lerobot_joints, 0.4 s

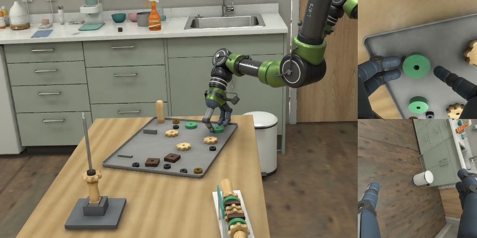R joints 6 -15 135 19 -97 30, 496 -231 240, 83 -12 -54, 38 -58 72, 126, tips 0 -75 146, 12 74 147, -12 74 147. L joints -5 7 83 -39 -101 -76, 489 251 14, 0 0 -100, -22 98 0, 50, tips 0 34 131, 12 -33 132, -12 -33 132. Torso joints 753. Base. Camera -695 1393 675, 72 -59 -35, -65 -76 -6
{"right_j1.pos": 5.6, "right_j2.pos": -14.8, "right_j3.pos": 134.9, "right_j4.pos": 18.7, "right_j5.pos": -97.2, "right_j6.pos": 29.7, "right_grip.pos": 100, "right_thumb_x.pos": 0.0, "right_thumb_y.pos": -74.9, "right_thumb_z.pos": 145.6, "right_index_x.pos": 11.5, "right_index_y.pos": 73.7, "right_index_z.pos": 146.7, "right_middle_x.pos": -11.5, "right_middle_y.pos": 73.7, "right_middle_z.pos": 146.7, "left_j1.pos": -5.2, "left_j2.pos": 6.9, "left_j3.pos": 82.8, "left_j4.pos": -38.5, "left_j5.pos": -101.2, "left_j6.pos": -76.1, "left_grip.pos": 39, "left_thumb_x.pos": 0.0, "left_thumb_y.pos": 33.7, "left_thumb_z.pos": 130.7, "left_index_x.pos": 11.5, "left_index_y.pos": -33.0, "left_index_z.pos": 132.0, "left_middle_x.pos": -11.5, "left_middle_y.pos": -32.8, "left_middle_z.pos": 131.9, "t1.pos": 752.9, "forward.pos": 0.0, "left.pos": 0.0, "turn_left.pos": 0.0}

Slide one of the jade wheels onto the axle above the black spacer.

{"right_j1.pos": 5.6, "right_j2.pos": -14.7, "right_j3.pos": 134.9, "right_j4.pos": 18.7, "right_j5.pos": -97.2, "right_j6.pos": 29.7, "right_grip.pos": 100, "right_thumb_x.pos": 0.0, "right_thumb_y.pos": -74.8, "right_thumb_z.pos": 145.6, "right_index_x.pos": 11.5, "right_index_y.pos": 73.6, "right_index_z.pos": 146.7, "right_middle_x.pos": -11.5, "right_middle_y.pos": 73.6, "right_middle_z.pos": 146.7, "left_j1.pos": -5.2, "left_j2.pos": 7.2, "left_j3.pos": 80.6, "left_j4.pos": -38.3, "left_j5.pos": -99.6, "left_j6.pos": -74.8, "left_grip.pos": 26, "left_thumb_x.pos": 0.0, "left_thumb_y.pos": 26.9, "left_thumb_z.pos": 129.4, "left_index_x.pos": 11.5, "left_index_y.pos": -23.1, "left_index_z.pos": 131.2, "left_middle_x.pos": -11.5, "left_middle_y.pos": -26.0, "left_middle_z.pos": 130.6, "t1.pos": 752.8, "forward.pos": 0.0, "left.pos": -0.1, "turn_left.pos": 0.0}
